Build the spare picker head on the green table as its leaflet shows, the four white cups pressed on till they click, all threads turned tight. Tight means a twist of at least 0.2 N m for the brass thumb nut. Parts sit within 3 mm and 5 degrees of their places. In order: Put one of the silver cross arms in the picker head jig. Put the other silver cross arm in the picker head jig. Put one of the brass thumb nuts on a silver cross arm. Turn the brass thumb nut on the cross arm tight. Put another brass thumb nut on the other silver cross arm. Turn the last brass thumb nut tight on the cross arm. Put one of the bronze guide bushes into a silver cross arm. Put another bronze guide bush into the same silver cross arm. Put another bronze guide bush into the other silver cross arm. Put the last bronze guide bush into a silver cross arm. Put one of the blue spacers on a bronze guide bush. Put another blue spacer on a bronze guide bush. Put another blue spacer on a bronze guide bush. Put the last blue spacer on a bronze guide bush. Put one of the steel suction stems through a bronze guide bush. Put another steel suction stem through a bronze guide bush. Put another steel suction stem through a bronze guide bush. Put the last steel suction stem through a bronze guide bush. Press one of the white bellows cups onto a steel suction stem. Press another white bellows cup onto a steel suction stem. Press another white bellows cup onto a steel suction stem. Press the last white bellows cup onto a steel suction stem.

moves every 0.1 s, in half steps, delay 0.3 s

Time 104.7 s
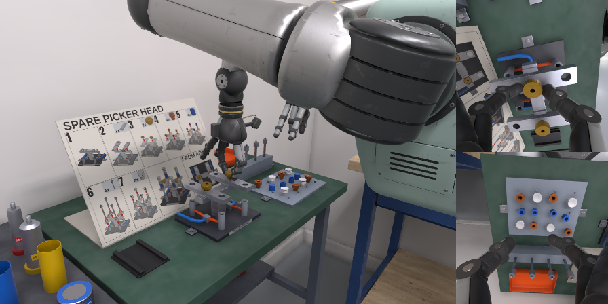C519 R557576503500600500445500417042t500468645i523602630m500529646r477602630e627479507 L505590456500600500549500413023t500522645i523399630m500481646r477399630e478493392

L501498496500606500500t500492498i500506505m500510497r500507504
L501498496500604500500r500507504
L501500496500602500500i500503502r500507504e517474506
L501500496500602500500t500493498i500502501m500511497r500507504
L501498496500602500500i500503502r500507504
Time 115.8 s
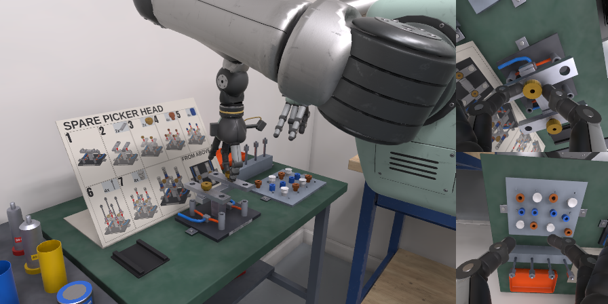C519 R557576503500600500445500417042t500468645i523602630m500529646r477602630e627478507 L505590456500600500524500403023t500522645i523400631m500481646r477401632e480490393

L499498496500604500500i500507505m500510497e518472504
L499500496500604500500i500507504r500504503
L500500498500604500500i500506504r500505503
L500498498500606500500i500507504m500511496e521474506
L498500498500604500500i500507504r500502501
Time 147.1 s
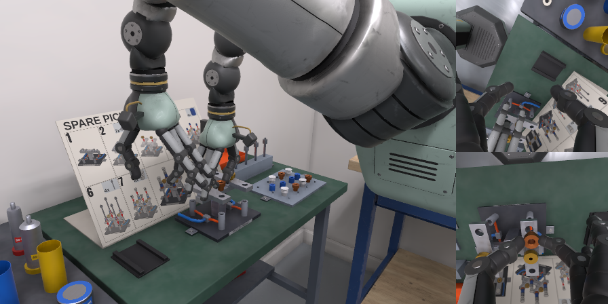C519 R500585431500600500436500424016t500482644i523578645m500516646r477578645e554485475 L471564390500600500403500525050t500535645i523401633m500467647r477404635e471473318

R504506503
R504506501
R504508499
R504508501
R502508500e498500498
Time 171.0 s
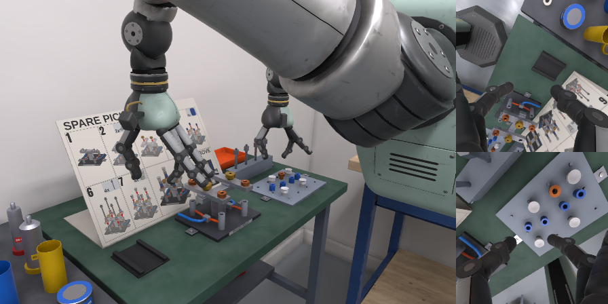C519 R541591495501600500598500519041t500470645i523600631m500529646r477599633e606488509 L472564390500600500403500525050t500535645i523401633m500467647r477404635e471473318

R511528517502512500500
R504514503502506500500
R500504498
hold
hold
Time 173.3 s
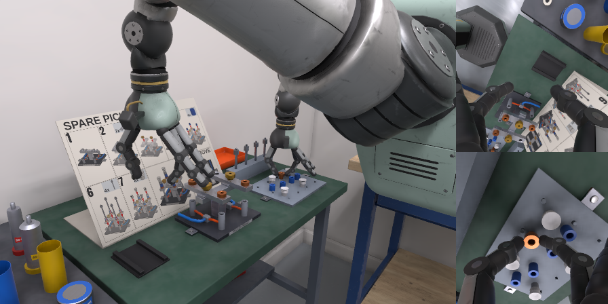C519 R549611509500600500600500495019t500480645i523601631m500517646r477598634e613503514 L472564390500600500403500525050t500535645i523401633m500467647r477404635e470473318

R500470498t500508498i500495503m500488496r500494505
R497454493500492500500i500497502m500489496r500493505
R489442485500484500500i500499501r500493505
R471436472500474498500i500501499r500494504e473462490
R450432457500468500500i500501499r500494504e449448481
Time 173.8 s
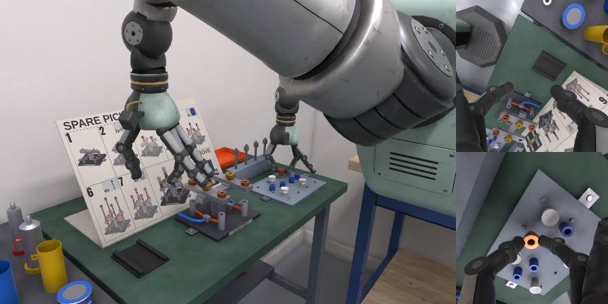C519 R548607509500600500600500496016t500481644i523590639m500515646r477595636e614502514 L472564390500600500403500525050t500535645i523401633m500467647r477404635e470473318

R438442444500466498500
R431452437500464498500t500508497i500497502
R426460434498464500500i500496502r500499500
R422466433498464500500
R424474433500464500500r500499500
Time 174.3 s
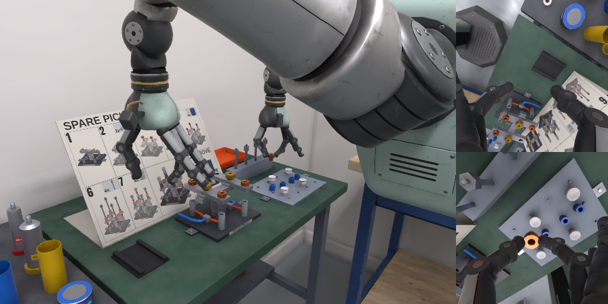C519 R536591498500600501597500523016t500481645i523588640m500515646r477586642e606491510 L472564390500600500403500525050t500535645i523401633m500467647r477404635e471473318

R424478431500464502500i500497502r500497501e417480454
R422482431500464502500i500496502r500496502
R422486431500464500500r500496502
R427494436500466500500i500499500r500496502
R436502444500470502500i500498500
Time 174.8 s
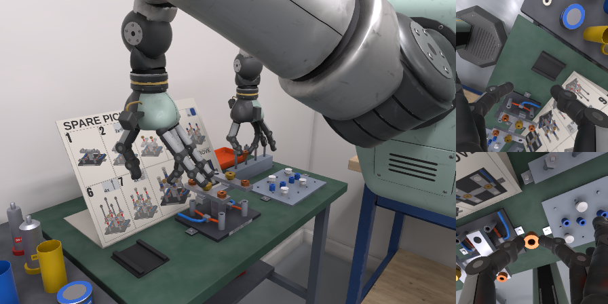C519 R515583480500600500583500555016t500482644i523583643m500515646r477582643e584485500 L472564390500600500403500525050t500535645i523401633m500467647r477404635e471473318

R457508461500478502500
R476512477500486502500i500497501
R490508490
hold
hold
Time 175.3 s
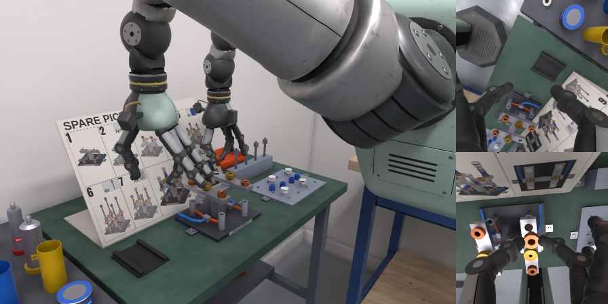C519 R497583466500600500566500575016t500482644i523579644m500515646r477578645e565484487 L471564390500600500403500525050t500535645i523401633m500467647r477404635e471473318

hold
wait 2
R504498503
R505498503
hold
hold
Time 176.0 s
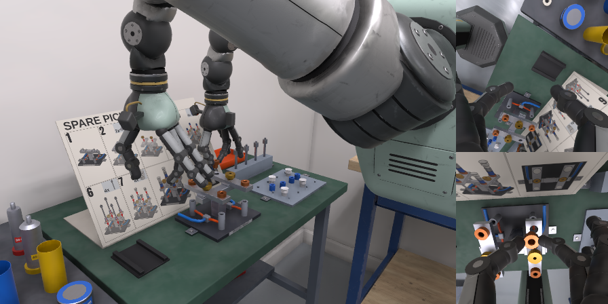C519 R496584465500600500565500576016t500482644i523577645m500515646r477578645e564485486 L471564390500600500403500525050t500535645i523401633m500467647r477404635e471473318

hold
R504500501502500498500
R504506501
R504508499502500498500
R506508501502500498500
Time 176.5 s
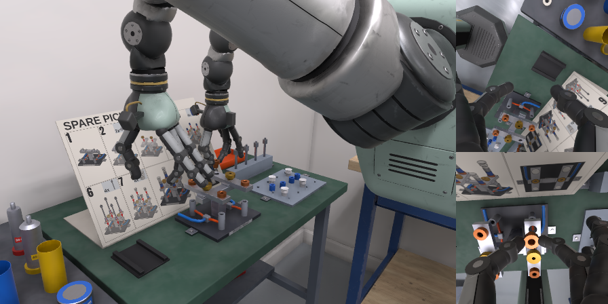C519 R497584465500600500565500576016t500482644i523577645m500515646r477578645e564485486 L471564390500600500403500525050t500535645i523401633m500467647r477404635e471473318

R506508501
R504510499502500500500
R504510499
R502508500
R502508500
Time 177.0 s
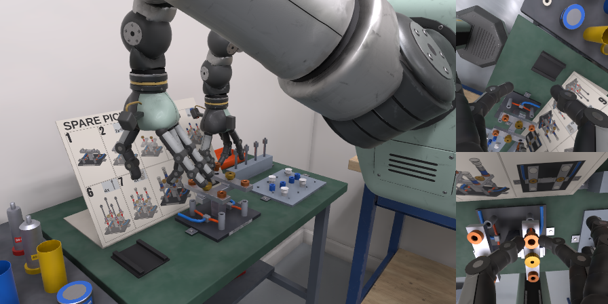C519 R497587466501600502565497576016t500482644i523577645m500515646r477578645e563486485 L471564390500600500403500525050t500535645i523401633m500467647r477404635e471473318

R504508501
R504508501
R504506501
R502508498
R502508498
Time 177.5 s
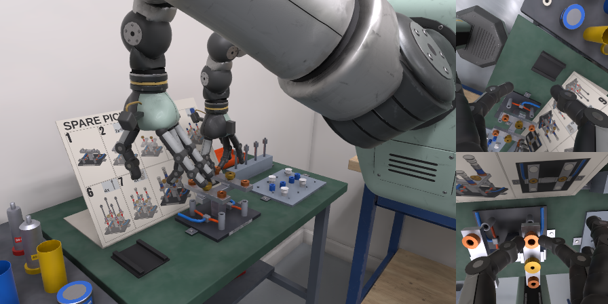C519 R497590466501600503565497576016t500482644i523577645m500515646r477578645e562488485 L471564390500600500403500525050t500535645i523401633m500467647r477404635e471473318

R504506501
R504502501
hold
hold
Rt500504499m500494498
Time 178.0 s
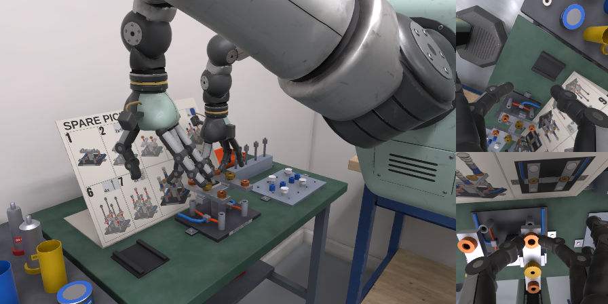C519 R497592466501600503565497576016t500482644i523577645m500515646r477578645e561489485 L471564390500600500403500525050t500535645i523401633m500467647r477404635e471473318

Rt500499500m500499500
Rm500501500
Rt500499500
R502498500t500499500m500501500
R502494500t500499500
R504482501t500495500i500502499m500505500r500502499
R508472502500502500500t500491500i500512494m500509500r500513493
R524464511500512500500t500493500i500517491r500518489
R546462526500522500500i500514492r500518488
R567474542500528502500t500498500i500513491r500512491
R583488554498532502500i500509493r500507494
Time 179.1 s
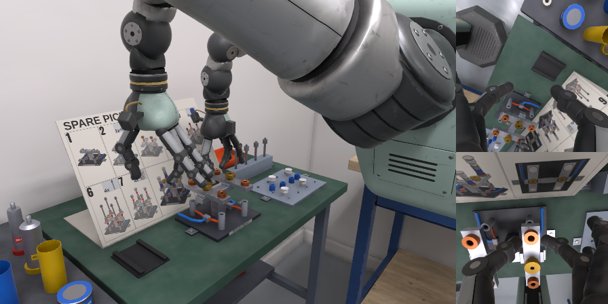C519 R497589466501600503565497576028t500476645i523581643m500521646r477582643e562487485 L471564390500600500403500525050t500535645i523401633m500467647r477404635e471473318

R591502555498534502500i500507494r500504496e580500555
R589510553500534500500
R587514553500536500500i500503498r500502499
R587518553498536500500i500504497
R585524552498534500500i500502498
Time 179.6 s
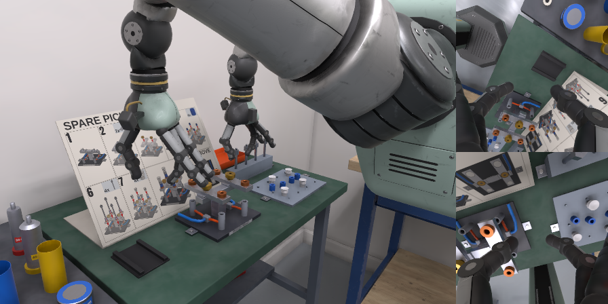C519 R515584477501600502583499556037t500472645i523600631m500527646r477601631e580484498 L472564390500600500403500525050t500535645i523401633m500467647r477404635e471473318

R585528552500534500500
R585534552500534500500e583526525
R582540549500534502500i500502498e580528518
R569544543500532502500i500503497
R556546534500528500500
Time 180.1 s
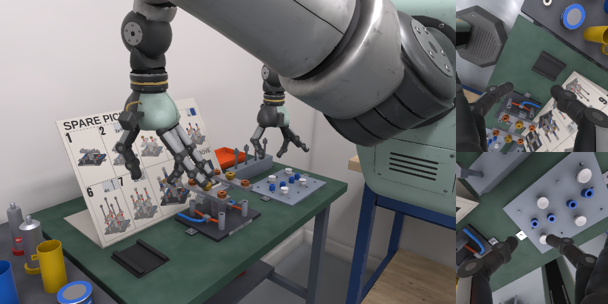C519 R539590492501600501597499525037t500472645i523601631m500527646r477603629e604490509 L472564390500600500403500525050t500535645i523401633m500467647r477404635e470473318

R536540522500520500500
R516530510500514500500
R508518502
hold
hold
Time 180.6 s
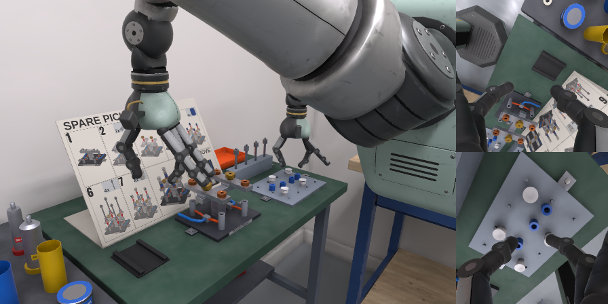C519 R555601502500600500600500499037t500472645i523600631m500527646r477602629e621498513 L472564390500600500403500525050t500535645i523401633m500467647r477404635e471473318

hold
hold
hold
R498498498
hold
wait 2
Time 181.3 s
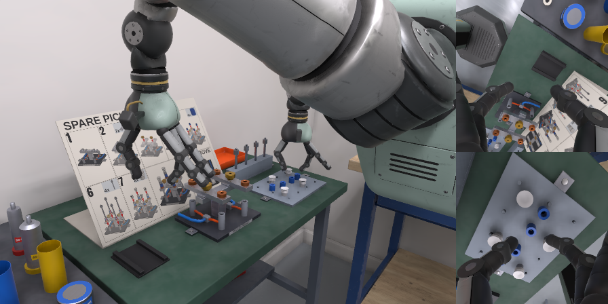C519 R556604503500600500600500495037t500472645i523600631m500527646r477602629e621499513 L472564390500600500403500525050t500535645i523401633m500467647r477404635e471473318

R500516498t500503500i500502498m500497500
R500532498t500507500m500493500
R502538498t500510500m500490500
R500532498t500512500m500489500
R502520498t500503499m500496499e497522504
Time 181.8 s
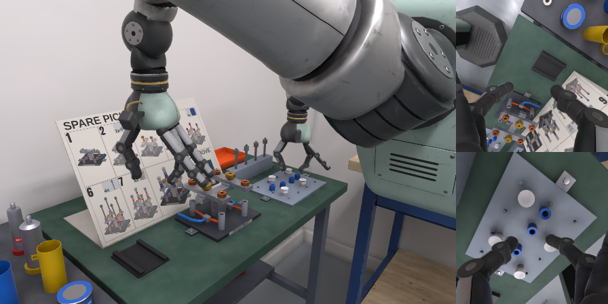C519 R556604502500600500600500495037t500472645i523600631m500527646r477602629e620500514 L472564390500600500403500525050t500535645i523401633m500467647r477404635e471473318

Rt500506498i500501499m500491497r500498502e504518503
R502498498t500502500i500503497m500498500r500500499
Rt500500501m500500501
Rt500503499i500503497m500496499r500500499
R500496498t500506498i500499501m500490496r500498502
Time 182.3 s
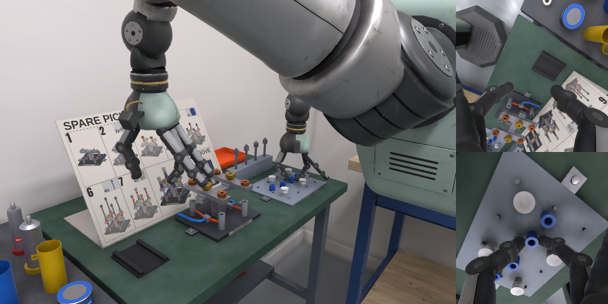C519 R556612502500600500600500495015t500482644i523599632m500515646r477602630e619505514 L472564390500600500403500525050t500535645i523401633m500467647r477404635e470473318

R500486498t500507497i500496503m500488495r500496503
R500472498t500508497i500494504r500495504
R499456494i500494504m500489496r500494504
R495444487i500493504r500494504e495468495
R478436469i500493504r500495503e477460493
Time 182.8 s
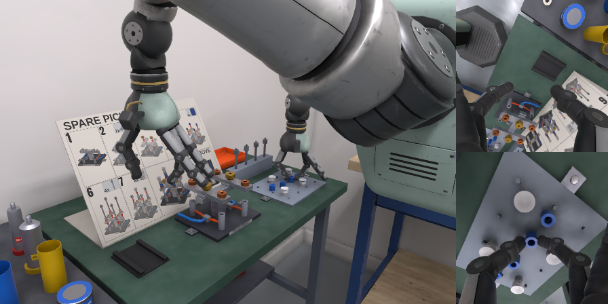C519 R556611502500600500600500496013t500483644i523597634m500514646r477597634e620505514 L472564390500600500403500525050t500535645i523401633m500467647r477404635e471473318

R463432450i500493504r500494504e457458489
R452436435i500493504r500494504
R446446426i500493504
R443458421i500494503r500498501e421462478
R441464418e414460470
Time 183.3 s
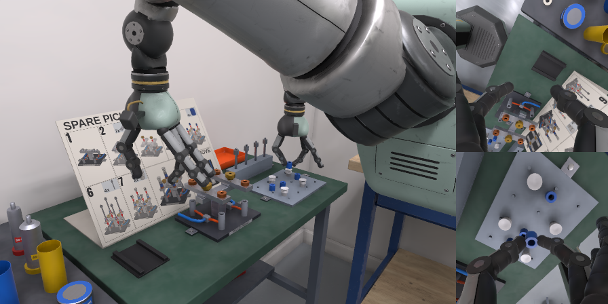C519 R551596496500600500600500495012t500484644i523586641m500514646r477588640e617496513 L472564390500600500403500525050t500535645i523401633m500467647r477404635e470473318

R441468418
R439472418e416470460
R439478418i500499500r500499500e414464450
R438480416e417472448
R440484416r500498501e421488449
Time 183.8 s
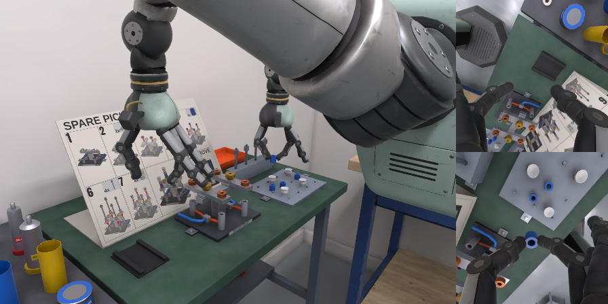C519 R535585475500600501600500495012t500484644i523579645m500514646r477584643e596486506 L472564390500600500403500525050t500535645i523401633m500467647r477404635e471473318

R440488416r500497502e421498447
R438492416e422500441
R441496418
R444502423r500500499
R454506433
